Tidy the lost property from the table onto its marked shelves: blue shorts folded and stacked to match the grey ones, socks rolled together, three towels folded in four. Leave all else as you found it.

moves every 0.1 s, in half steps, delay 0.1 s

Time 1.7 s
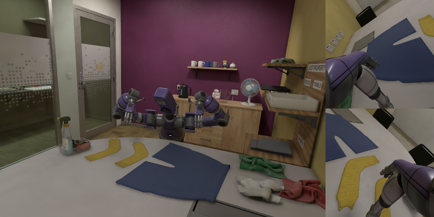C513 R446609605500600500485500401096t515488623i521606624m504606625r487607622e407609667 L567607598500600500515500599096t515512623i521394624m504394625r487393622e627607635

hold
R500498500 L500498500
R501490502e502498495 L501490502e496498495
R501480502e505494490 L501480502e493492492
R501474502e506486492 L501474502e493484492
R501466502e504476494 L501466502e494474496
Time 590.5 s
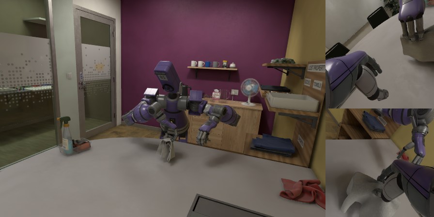C513 R517617547501600491600499495007t516540623i523563626m504562626r487558622e444600596 L564614527493600494575509565047t515484624i521422625m504422625r488422621e632594597

hold
R499500498
hold
hold
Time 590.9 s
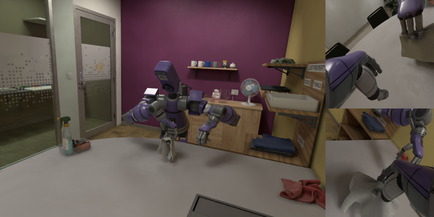C513 R517616547501600491600499495007t516540623i523563626m504562626r487558622e444599595 L564614527493600494575509565047t515484624i521422625m504422625r488422621e632594597

hold
hold
hold
hold
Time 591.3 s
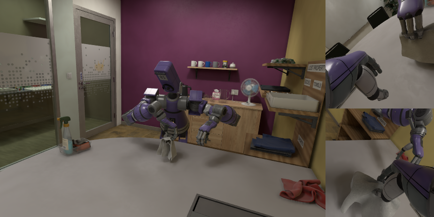C513 R517616546501600491600499495007t516540623i523563626m504562626r487558622e444599595 L564614527493600494575509565047t515484624i521422625m504422625r488422621e632594597

hold
hold
hold
hold
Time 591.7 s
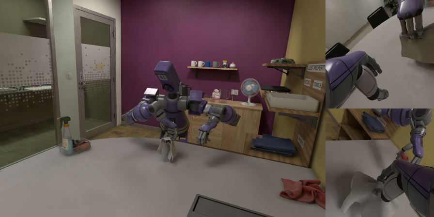C513 R517616546501600491600499495007t516540623i523563626m504562626r487558622e444599595 L564614527493600494575509565047t515484624i521422625m504422625r488422621e632594597

hold
hold
hold
hold
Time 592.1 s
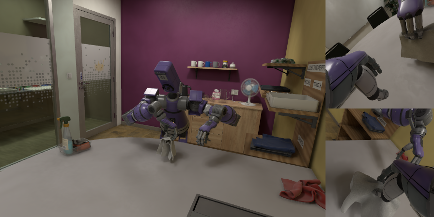C513 R517616546501600491600499495007t516540623i523563626m504562626r487558622e444599595 L564614527493600494575509565047t515484624i521422625m504422625r488422621e632594597

hold
hold
hold
hold
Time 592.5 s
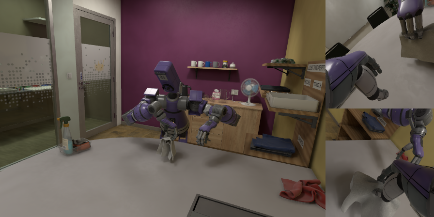C513 R517616546501600491600499495007t516540623i523563626m504562626r487558622e444599595 L564614527493600494575509565047t515484624i521422625m504422625r488422621e632594597

hold
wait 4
R494498502500502500500 L498498501
R467486509499508498500 L492490507
R438474518499512496500 L483480512498498501500
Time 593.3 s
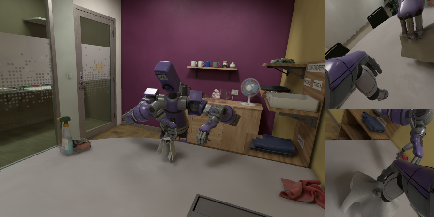C513 R516616547501600491600499495007t516540623i523563626m504562626r487558622e444599595 L564614527493600494575509565047t515484624i521422625m504422625r488422621e632594597

R423470523499514496500 L477474514
R421470524499514496500i497475489 L478474516499498503500
R423470521499514496500 L478476516
R421468522499516496500 L478476516
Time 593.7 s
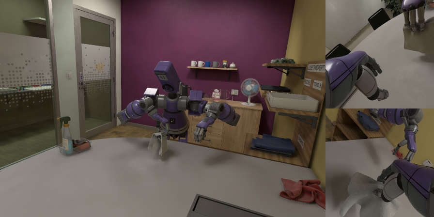C513 R502610551503599489599496485007t515540623i521563626m504562626r487558622e432599603 L560609530493599493574510566047t515484624i521422625m504422625r488422621e631593596

R421468524499516496500t507534481 L477474514498498501500
R423470523499516496500i504476490e447484548 L477474514
R423470521499516498500 L480476516
R423468521499514498500 L480476516501498502500
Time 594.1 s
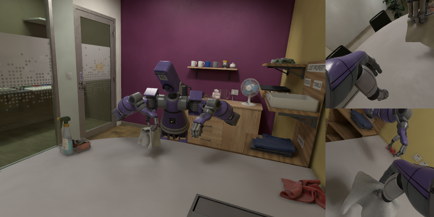C513 R485603556504599487596492474007t513540623i518562625m504562626r487558622e420597613 L556603533492599491573512567047t515484624i521422625m504422625r488422621e629592594

R421468524499514496500t505535481 L477474514499498503500
R421470524497514497500m500486494r501497499 L477476514498498501500
R421470522497516497500 L478476516498498501500
R423468521499516496500 L478476516
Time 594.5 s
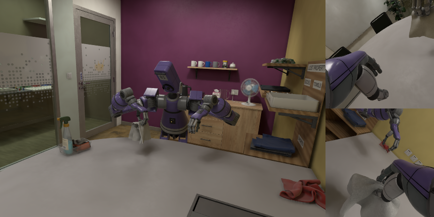C513 R468597561505599485593490464006t515539623i525560625m504562626r487557622e411594625 L551598536491599491572513568047t515484624i521422625m504422625r488422621e627591591

R421468522499516498500 L478476516499498503500
R423470521499514498500 L479476514
R423470523499514496500 L479474514
R421468524499516496500e478476552 L478474516498498501500
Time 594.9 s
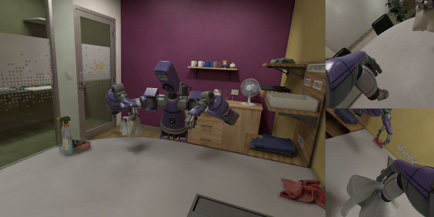C513 R451590566505598483588487454006t515539623i525560625m504561626r488557622e405591636 L546593540490599490571515569047t515484624i521422625m504422625r488422621e625589588

R423470523499516498500e482476546 L478476516
R423468521497516499500e486482545 L478476516
R421468522497516497500e489480540 L477476514501498502500
R421470524499514496500e491482535 L477476514499498503500
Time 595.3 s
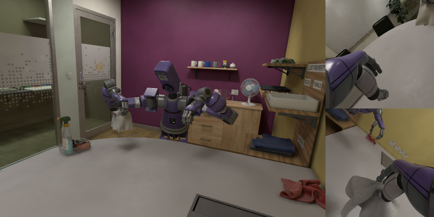C513 R435583571506598480581484444006t514539623i525559625m504561626r488557622e401586646 L542587543490599488570516570047t515484624i521422625m504422625r488422621e621587585

R423468523499514496500e494484530 L480474516
R421468522497516497500 L478474516
R421470522497516499500 L478476516498498501500
R427472522499514498500 L479478514
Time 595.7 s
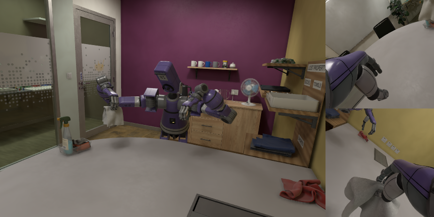C513 R418576576507597478574480436006t513539623i525559625m504562626r488557622e400583653 L537582546489599488569517570047t515484624i521422625m504422625r488422621e618584582

R456480513499510498500r500496499 L488486508
R484492503
hold
hold
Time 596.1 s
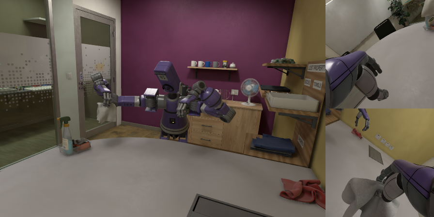C513 R408572579506597477569479431006t512539623i525559625m504562626r487557623e400581654 L534579548488598487569518571047t515484624i521422625m504422625r488422621e615582580

hold
R501496502 L500496500
R501488502e502494495 L500486500e498490501
R500476500e503486490 L500474500e496482501
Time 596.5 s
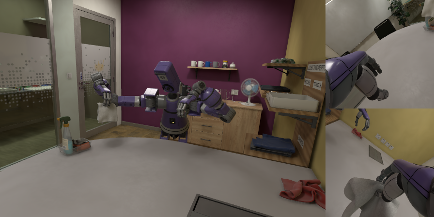C513 R408572579506597477569479431006t512539623i525559625m504562626r487557623e400581654 L534579548488598487569518571047t515484624i521422625m504422625r488422621e615582580

R500466500e505476490 L500466500e494474502
R500458500e504468488 L501458502e492470503
R500446500498500501500e505460485 L500446500498500501500e492460501
R500444500e507460478 L500444500e489458500
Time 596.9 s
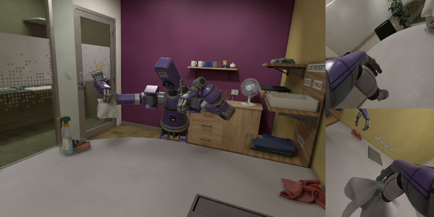C513 R408565579506597477569479431006t512539623i525559625m504562626r487557623e400576652 L534571548488598487569518571047t515484624i521422625m504422625r488422621e613577580

R500448500e507460483 L500450500e492458501
R500450500e505458490 L500450500e494456502
R500454500e504460492 L500456500e494460502
R501466502e503468497 L501466502e497468503
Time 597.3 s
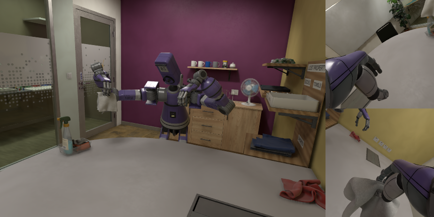C513 R408553579506597476569479431006t512539623i525559625m504562626r487557623e402567648 L534559548488598486569518570047t515484624i521422625m504422625r488422621e612567580

R500462500e503466497 L500462500e497466503
R500462500e503466497 L500462500e497466503
R500466500e504468499 L500466500e498468505
R500460500e505462496 L500460500e498462505
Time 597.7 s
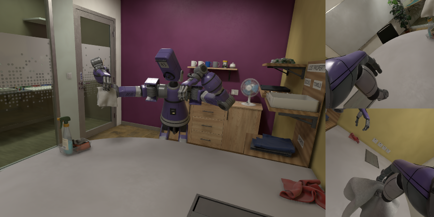C513 R408545579506597476569479431006t512539623i525559625m504562626r487557623e402560647 L534551549488598486568518571047t515484624i521422625m504422625r488422621e611560581

R500456500e504458499 L498456501e498458507
R501458502e504458501 L499458503e498460507
R501454502498500501500e504456501 L501454502498500501500e499456509
R500454500e506456500 L500456500e500458511
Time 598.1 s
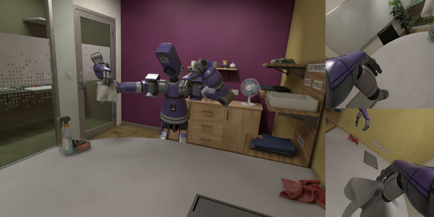C513 R408536579506597476569479431006t512539623i525559625m504562626r487557623e403551647 L534542549488598486569518570047t515484624i521422625m504422625r488422621e610551582

R500454500e506452500 L502454499e498456511
R500454500e507452502 L500454500e498454511
R500458500e507454502 L500458500e498456513
R500462500e509454501 L500460500e498458513
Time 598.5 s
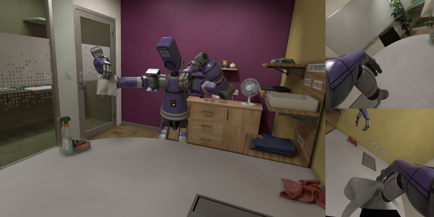C513 R408526579506597475570478432006t512539623i525559625m504562626r487557623e405541647 L534532549488598485569519570047t515484624i521422625m504422625r488422621e610541584

R499468498e510458505 L499468498e500462517
R501482496502500499500e508466506 L499484498502500499500e500474519
R501494496e507482502 L499496496e498490511
R499504496502502499500e505498496 L499504496503500501500e496502501
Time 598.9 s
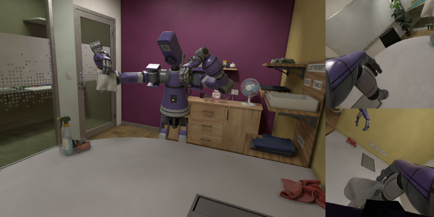C513 R408519579506597476570478431006t512539623i525559625m504562626r487557623e407532648 L534526549488598486569519570047t515484624i521422625m504422625r488422621e610534588

Re501502496
R501496502500500500500
hold
hold
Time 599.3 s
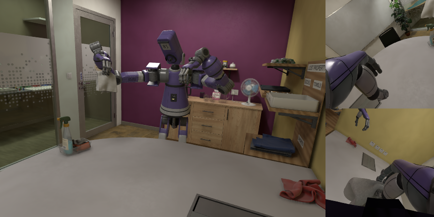C513 R408520579506597477569479431006t512539623i525559625m504562626r487557623e407532647 L534526548487598487568518571047t515484624i521422625m504422625r488422621e609534588

R500496500
B500501504
B501502512
B501503523
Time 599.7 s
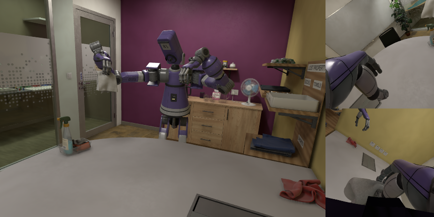C513 R408520578506597477570479431006t512539623i525559625m504562626r487557623e408532647 L535526548488598487568518571047t515484624i521422625m504422625r488422621e610534588

B501505534
B502507543
Rt508536480 B502508551
B502510560
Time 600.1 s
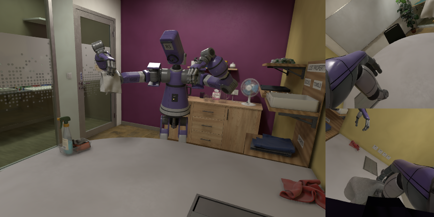C513 R419520567508597478576479438006t513539623i525559625m504562626r487557623e413532635 L548526548489598486561518577047t515484624i521422625m504422625r488422621e619534595

B502511566
B503511572
B503512577
B503512578
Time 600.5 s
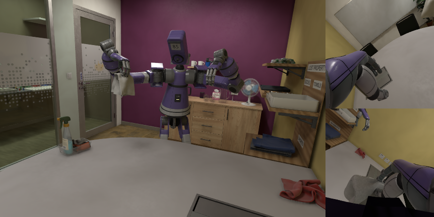C513 R448520546513597480586479454006t514539623i525559625m503561626r487556622e428532611 L577526553492598484545518587047t515484624i521422625m504422625r488422621e638534613

Ri495478490 B503513582
B502513581
B502513580
Ri499476490 B503512576
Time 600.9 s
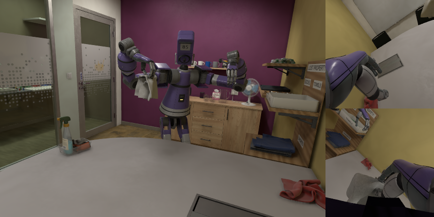C513 R486520528517597483595479476005t514540623i521560625m503561626r487555622e451532587 L611526566496598482523518596047t515484624i521422625m504422625r488422621e655534639

B503511572
Ri500476489 B502510568
Rm502486494 B502509561
Ri500475489 B502508553
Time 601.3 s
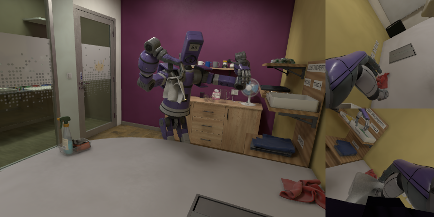C513 R525520520520597488598479497005t516540623i520561626m503560626r487554622e478532570 L638526585500598482501518598047t515484624i521422625m504422625r488422621e665534665

B502507546
B502506536
B501504525
B501503515
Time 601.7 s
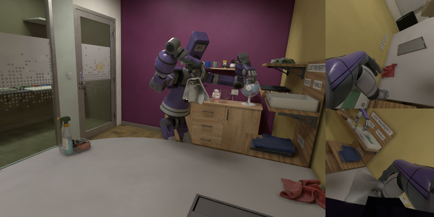C513 R549520520522597490597479511004t517540623i520560626m504559625r487554622e496532562 L652526599502598482488518598047t515484624i521422625m504422625r488422621e668534683

B501501507
B504501509
B509503520
B515505534
